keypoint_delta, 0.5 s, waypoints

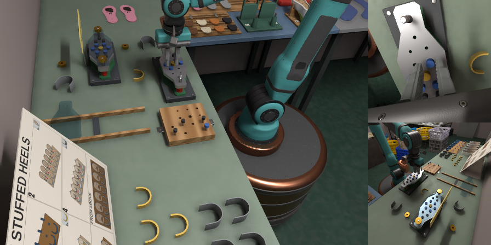R 1 648 917, 0 100 0, -97 0 -26, 21. Camera 1512, 5 72 69, 100 -7 0

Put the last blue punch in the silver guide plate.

R586479320
